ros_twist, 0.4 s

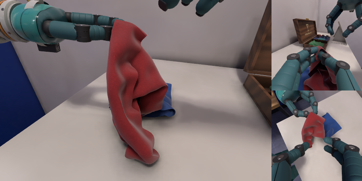R 358 36 213, 21 41 -89, 89 -45 0, 34, tips 0 -26 145, 12 25 146, -12 25 147. L 399 141 167, 31 -95 -9, -95 -31 1, 0, tips 0 8 146, 12 -4 147, -12 -4 147. Base. Head 20 31. Camera 193 31 197, 80 29 -52, 34 -94 0

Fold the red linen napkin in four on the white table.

right_twist: {linear: {x: 0.003, y: -0.043, z: 0.009}, angular: {x: 0.28, y: -0.10, z: 0.25}}
right_gripper: {position: 0.034}
right_thumb: {thumb_x: 0.000, thumb_y: 0.000, thumb_z: 0.000}
right_index: {index_x: 0.000, index_y: 0.000, index_z: 0.000}
right_middle: {middle_x: 0.000, middle_y: 0.000, middle_z: 0.000}
left_twist: {linear: {x: 0.000, y: 0.000, z: 0.000}, angular: {x: 0.00, y: 0.00, z: 0.00}}
left_gripper: {position: 0.000}
left_thumb: {thumb_x: 0.000, thumb_y: 0.000, thumb_z: 0.000}
left_index: {index_x: 0.000, index_y: 0.000, index_z: 0.000}
left_middle: {middle_x: 0.000, middle_y: 0.000, middle_z: 0.000}
cmd_vel: {linear: {x: 0.000, y: 0.000}, angular: {z: 0.000}}
head: {pan: 0.00, tilt: 0.00}
